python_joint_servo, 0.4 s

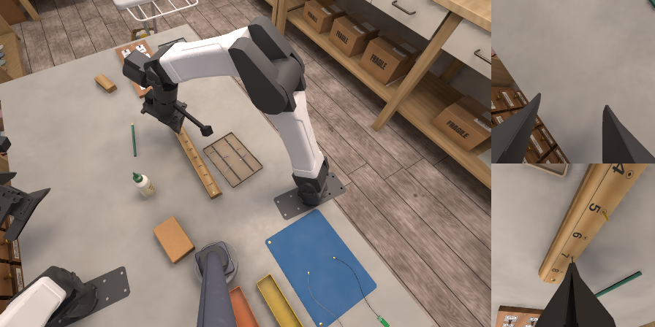R joints 39 27 89 45 89 -4, 392 -34 44, 24 22 -94, -68 74 0, 0. L joints -22 -35 139 46 75 111, 320 315 129, 54 -6 -84, -67 -64 -38, 75. Camera -100 -28 628, 45 -21 -87, -42 -91 0
right.servo_j([0.673, 0.467, 1.549, 0.788, 1.548, -0.067])
right.gripper.move(0.000)
left.servo_j([-0.386, -0.609, 2.429, 0.807, 1.304, 1.936])
left.gripper.move(0.075)

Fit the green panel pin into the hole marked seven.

right.servo_j([0.678, 0.469, 1.571, 0.761, 1.558, -0.067])
